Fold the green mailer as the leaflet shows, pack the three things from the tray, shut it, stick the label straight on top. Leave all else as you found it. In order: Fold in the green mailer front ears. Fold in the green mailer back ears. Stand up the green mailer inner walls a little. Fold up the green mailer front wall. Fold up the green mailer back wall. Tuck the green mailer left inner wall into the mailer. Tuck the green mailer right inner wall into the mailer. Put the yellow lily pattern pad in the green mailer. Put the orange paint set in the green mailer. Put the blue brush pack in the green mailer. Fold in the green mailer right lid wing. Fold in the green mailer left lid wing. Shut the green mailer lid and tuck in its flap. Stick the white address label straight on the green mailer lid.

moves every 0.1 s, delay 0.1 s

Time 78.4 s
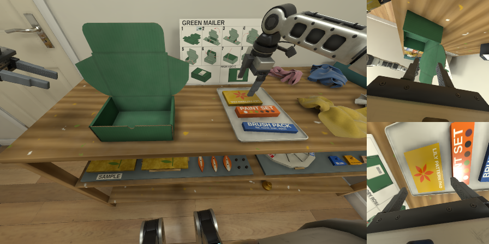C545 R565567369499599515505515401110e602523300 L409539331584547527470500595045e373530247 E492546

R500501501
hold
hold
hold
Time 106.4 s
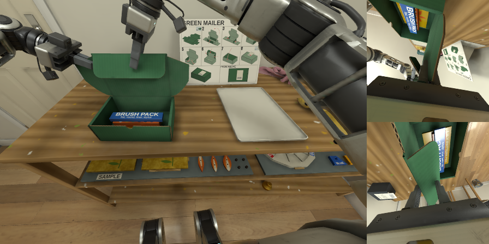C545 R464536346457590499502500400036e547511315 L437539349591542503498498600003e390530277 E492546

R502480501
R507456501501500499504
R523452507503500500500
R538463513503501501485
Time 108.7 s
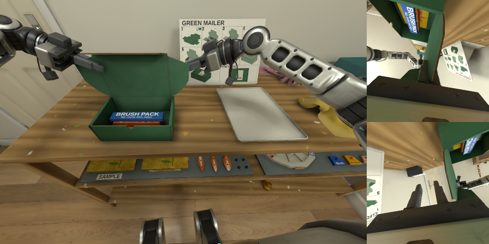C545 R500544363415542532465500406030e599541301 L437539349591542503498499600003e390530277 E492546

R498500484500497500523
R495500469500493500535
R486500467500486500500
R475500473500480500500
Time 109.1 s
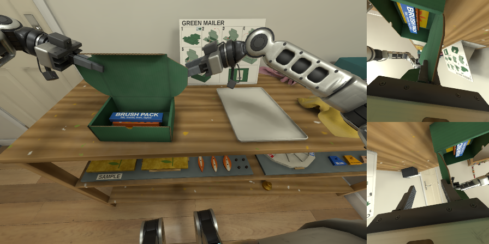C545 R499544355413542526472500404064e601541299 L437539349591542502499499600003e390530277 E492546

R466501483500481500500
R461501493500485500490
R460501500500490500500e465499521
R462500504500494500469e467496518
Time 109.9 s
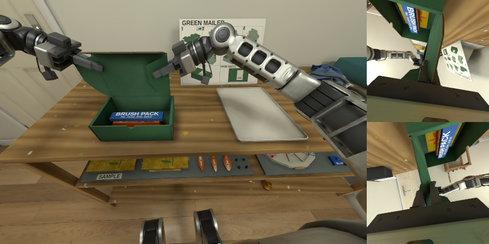C545 R476543349409542499501500400013e582543311 L437539349591542503497499600003e390530277 E492546

R497501502
hold
hold
L500505501499500500519
L500504502499501500540
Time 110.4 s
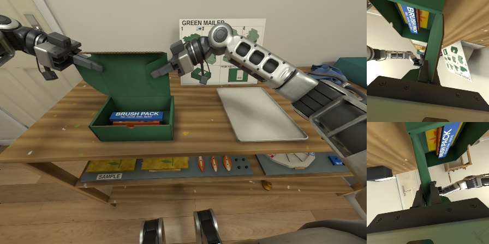C545 R475543349409542499501500400013e581543311 L437539349591542503497499600003e390530277 E492546

L500503502499501500540
R499500500500500500497 L496498502500499500513
L472500500500490500500e485499484
L446504499500480500486e471499466
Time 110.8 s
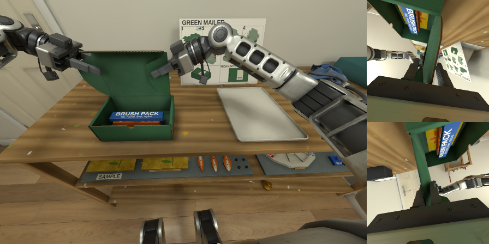C545 R475543349409542499501500400011e580543311 L436539350591542502497500600045e391530278 E492546

L433506495500472500500
R500500500500500500497 L436506495500469500500
R500500501 L460505507500478500500
R499500502500500500495 L487505523500490500495
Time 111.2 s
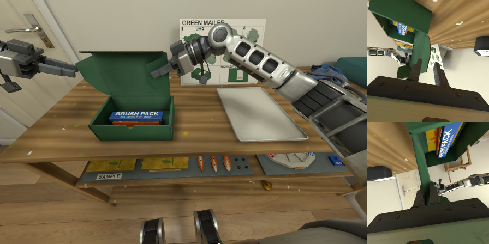C545 R475544349409542499501500400010e581543311 L411542349583542536460500592031e377531259 E492546

R499501503 L500505531500496500500
R499501503500500500500 L502504529500497500500
L512502517500501500500
R500503501500500500500 L523501506500506500505
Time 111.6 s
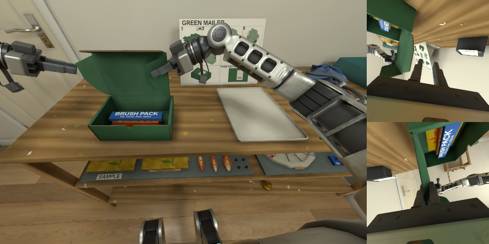C545 R474544350409542498502500400009e579543311 L407543359579542545450500587026e381531266 E492546

R500505500 L527501500500508501500e506497510
R500506500 L525501497500508501523e504496506
L517500486500508500500
L514500474500509499514
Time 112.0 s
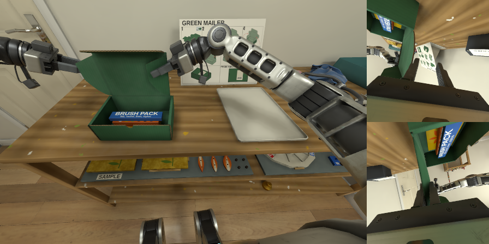C545 R474544350409542498503500400009e579544311 L417544361582543538458500591044e384531270 E492546

L517500471500513500500
L524500473500518500500
L530500483499519500500
L531501492499516500496
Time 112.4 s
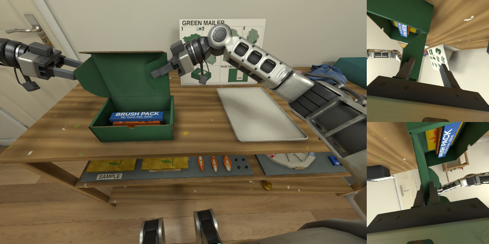C545 R474544350409541496505500400010e579544311 L424544350588542521477499597064e382532267 E492546

L533501498500512500500
L531501501500509500473
L520500502
R499506500 L507500504500501500474
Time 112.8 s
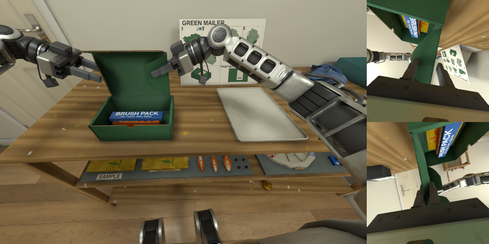C545 R474544350409541497503500400010e579544311 L438544348590543503497500600034e388532275 E492546

L501500504
L501500502499501499500
hold
hold
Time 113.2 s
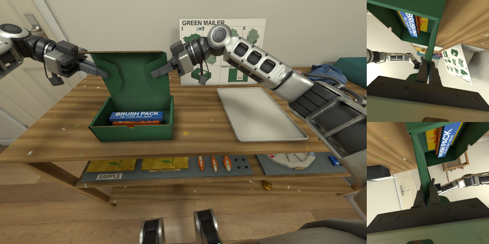C545 R474544350409541496504500400010e579544311 L439544349591542502498500600007e390532277 E492546

L501500500500500500500
hold
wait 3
R501505497500502499517 L501500495500500500523
R502505492500502499540 L502500490500500500540
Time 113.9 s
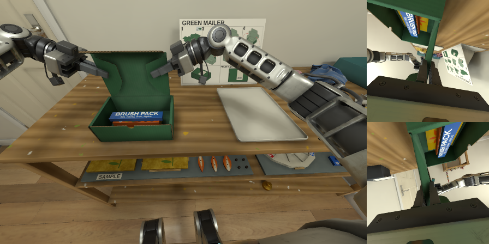C545 R474544350409541496504500400010e579544311 L439544349591542502498500600008e390532277 E492546

R502501489500502499532 L501501489500500500534
R502498488500501499529 L500500489500500500532
R502498489 L499500489
R502498489500500500526 L499500489500500500525
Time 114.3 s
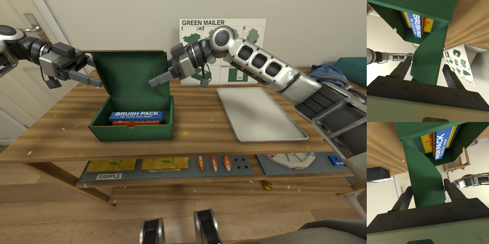C545 R475544345409542498502500400078e583544310 L440544344590543502498500600079e386533272 E492546

R502499488 L500500489
R507498490500500498503 L499500490
R525492496500500489500e513479497 L492500494500499500500e493497491
R540485502501500479500e511463500 L485500498500497499500
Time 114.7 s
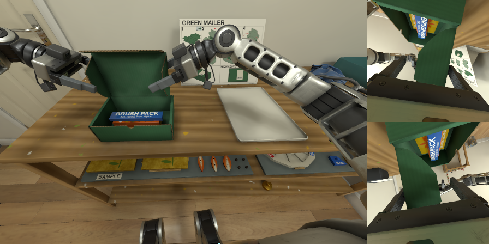C545 R478543340411545498502500400107e586543309 L439544339590543502498500600105e383534268 E492546

R524478502501500472500 L482500500500496499500
R496476499500500470503 L481501501500496500497
R471477497500499470500 L480501501500496500500
R458482495500500473500e426447510 L481500501500497500500
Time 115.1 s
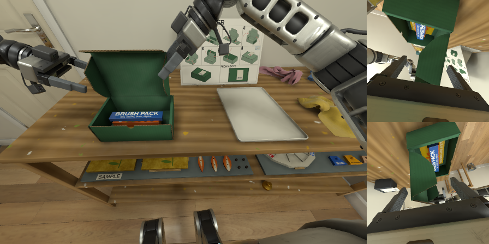C545 R484534341436577498502500400110e581524312 L431544339590542508492500600102e381533265 E492546

R451492495501500478500 L482500501500497500500
R449502495501500482500 L483500501500496500500
R451507496501500486500 L484501501500496500500
R454507497501500488500 L485500501500497500500
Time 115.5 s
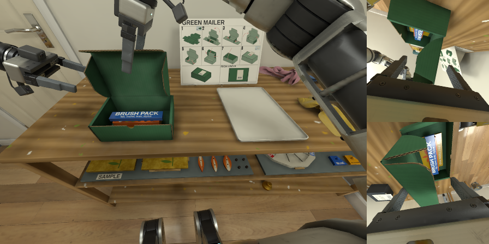C545 R462531339464593499502499400110e548507313 L423544340590542513486500599102e379533262 E492546

R467505498501500491500 L489499501
R485503499 L495500500500499500500
R497500501 L500500500
hold
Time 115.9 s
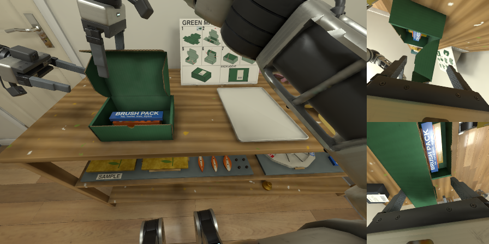C545 R451533338474597500502500400110e526504307 L420544340590542515484500599102e379533261 E492546

R499500499500500500500
hold
R500500500
hold
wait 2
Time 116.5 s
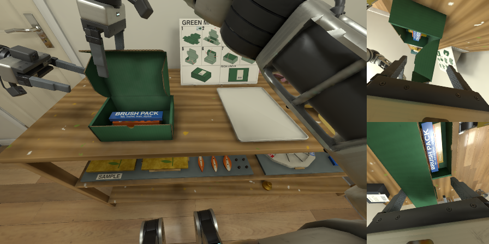C545 R451533338474597500502500400110e526504307 L420543340590542515484500599102e379533261 E492546

hold
R501500499
hold
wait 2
R500501488500499500500 L502511514501500510470
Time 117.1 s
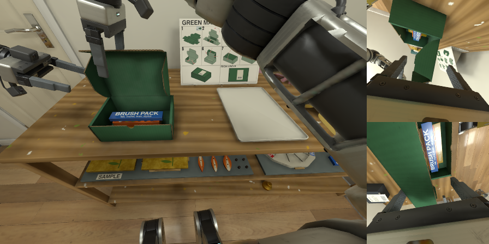C545 R451533338474597500502500400110e526504307 L420543340590542515484500599102e379533261 E492546

R500502476e514498505 L505522527503499519460e513489522
R501504473e515498505 L507526532504499523460e516487525
R501507473e513500505 L506527531503499522469e517490524
R501510472499499500500e511503505 L511528525501500517500
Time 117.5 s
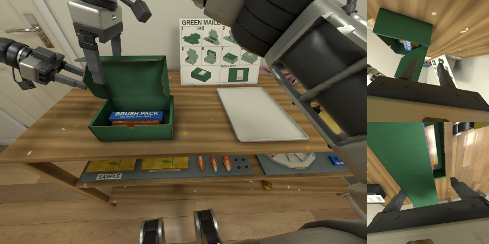C545 R452534330474597500503501400110e531503309 L421551349578560517484493598048e383530269 E492546

R501512473e509505505 L516529517500502511500
R501515475e509504504 L521530510498503505500
R501517477e507505504 L525529504496504502500
R501519479 L529525499494505500500
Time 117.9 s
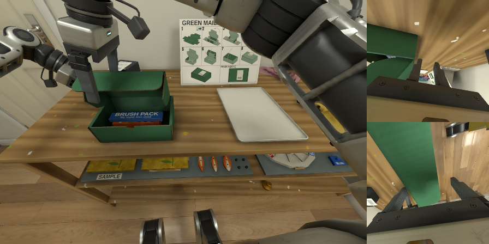C545 R452539318474597500504501400110e535505311 L428564357566573515488491599030e390530277 E492546

R500519481 L529520496492507500500
R500512489 L519511497494505500500
R500504496 L506503499
L500500499
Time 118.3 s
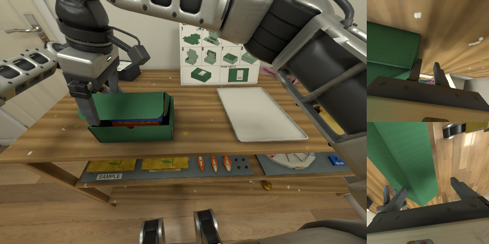C545 R452546311474597499504500400110e537508312 L439573357567574502497500600030e397534283 E492546

hold
hold
hold
hold
R500504508500500500482
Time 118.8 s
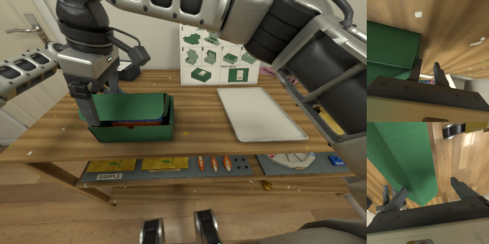C545 R452546311474597499504500400110e537508312 L439573356567574502496500600030e397534283 E492546

R499508516501500500468
R499509517503501500500
R499508515506502500493
R500508511509502500500
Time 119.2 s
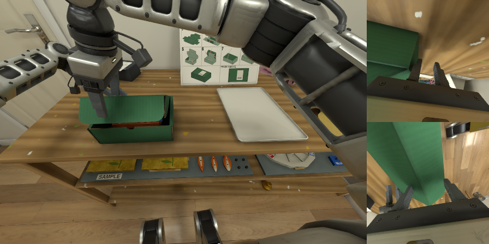C545 R452548316474597502503502400078e537509312 L439573356567574502496500600030e397534283 E492546

R501507507512503501492
R501506506514504501500
R501504506514504501490
R501503505514504500500e500488496
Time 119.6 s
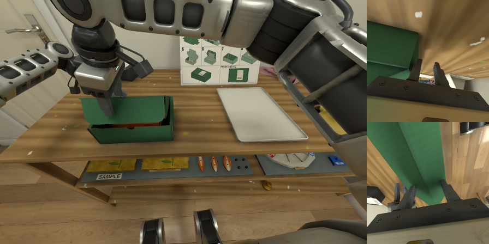C545 R452551319473595519499519402063e538508312 L439573356567574502496500600030e397534283 E492546

R501504504513504500500e498488495
R500508501509503500500
R500512499505501500500
R500515498503500500500
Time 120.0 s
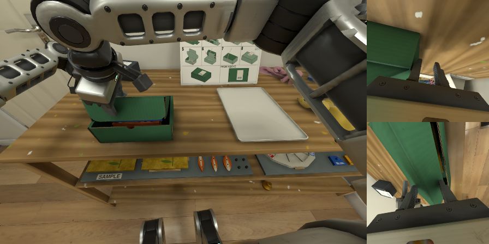C545 R452553321475589537494537407054e538503311 L439572356567574502496500600030e397534283 E492546

R500516498
R500511499
hold
hold
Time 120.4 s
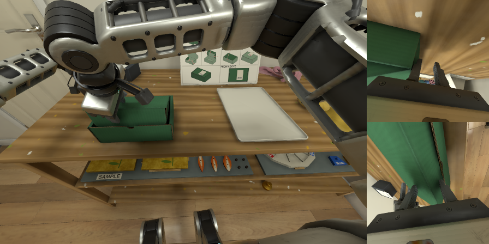C545 R452558320474588540493540409055e537505311 L439572356567574502496500600030e397534283 E492546

hold
R500507494497500500490
R500511489496500500500
R499510486495499500505
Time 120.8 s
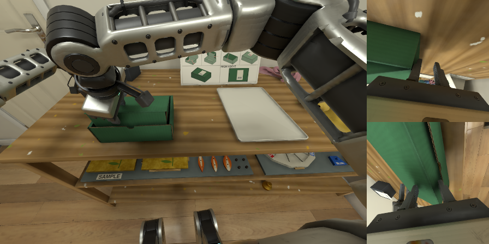C545 R453560318474589539493538408047e537505311 L439572356567574502496500600030e397534283 E492546

R497507486495499500523
R497505488496499500500
R497505489496499500500
R499508491494498500500
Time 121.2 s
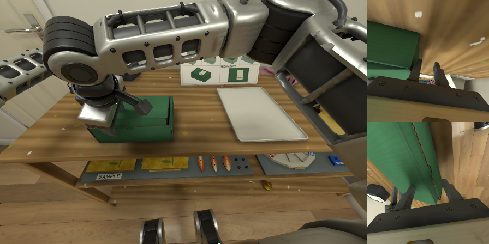C545 R452562313474591533495533406070e536507312 L439572356567574502496500600030e397534283 E492546

R500511495493498500500
R501512498494499500500
R500511498495499499500
R500507499
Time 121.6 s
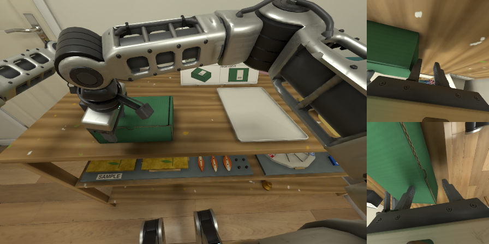C545 R452567311474593525497525403070e536511313 L439572356567574502496500600030e397534283 E492546

R500503500
hold
hold
R505487501499499500500 L492478504502498501500
R510473503499498501489e515486500 L482458510504496504500
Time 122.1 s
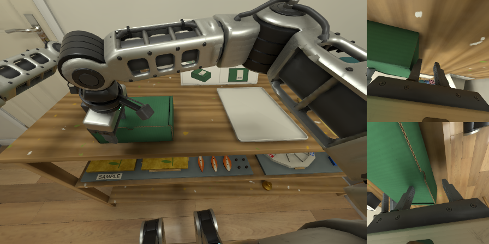C545 R452567311474594524497524403070e536512313 L439572356567574502496500600030e397534283 E492546

R516471511497497503500 L471458520511492511500
R521480519495496504489 L462472530517489517500
R523487525494496505500 L457481535520488521500
R523491526494495505488 L457486535521488522500e494483494
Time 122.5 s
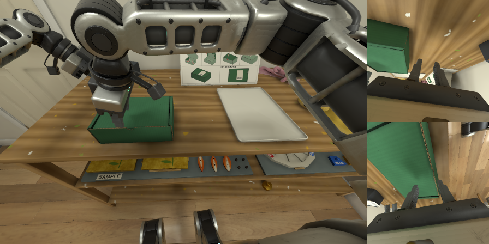C545 R458557315470594518501519402048e546510314 L427557365554582521487483598030e395524282 E492546

R523493526493495505500 L458494533521490523500
R522493527493495505489 L458502530521493525500
R523492527494495505500 L460507528520495526500
R523493527494495505488 L460510527520495527500
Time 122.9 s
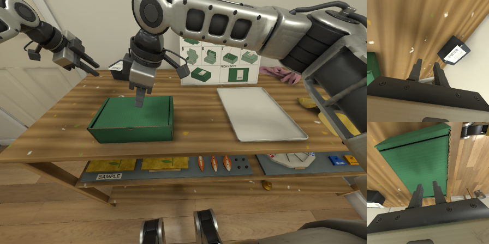C545 R468553327461592506507509401025e560515316 L409553379519583553485449585030e393520279 E492546

R523493527493495505500 L461511526519496527500
R521493525494495505500e515506498 L465510523518497525500
R513496515497497503500 L480506514512499516500
R504498505499499501500 L494503504
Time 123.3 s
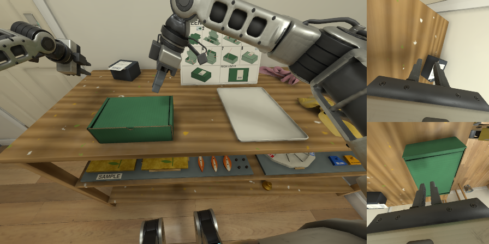C545 R478550338454589494515501401013e568520315 L392557390485565574506425566030e391522277 E492546

hold
R500500499 L500501500
B500500499
B500500489
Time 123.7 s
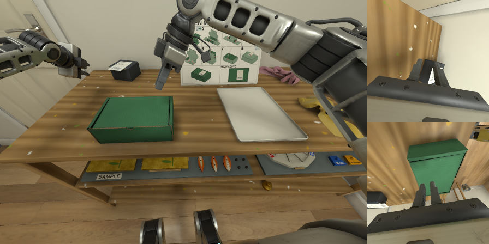C545 R479550340453588492516500401013e569520315 L390558391482561577510423563030e391523277 E492546

B500500474
L502500501 B500500463
R501500501 L502500501 B500500465
B500500479
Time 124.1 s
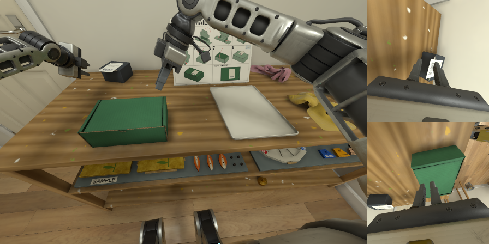C545 R479550339453588493515500401013e569520315 L390558391482561577510423563030e391523277 E492546

R499500499 L498500499
hold
hold
hold
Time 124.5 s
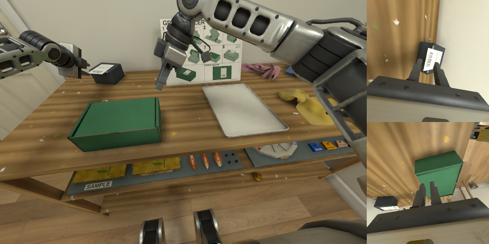C545 R479550339453588493516500401013e569520315 L390558391482561577510423564030e391523278 E492546

L500505507
L499511515500499500500
L500513518
L501512518500499500500
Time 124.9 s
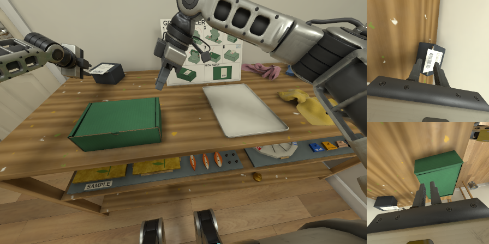C545 R479550339453588493515500401013e569520315 L390560395482561577510423564030e394525280 E492546

L501511517
L502510517500499500485
L501505510
L501499504501500500481
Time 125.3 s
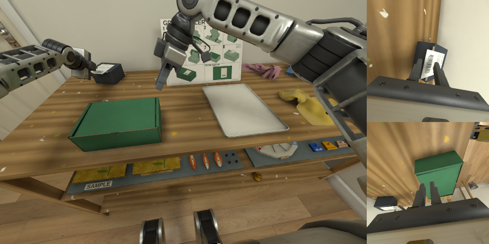C545 R479550339453588493515500401013e569520315 L390565402481562576508424564019e403528288 E492546

L501498504
L501499503
hold
hold
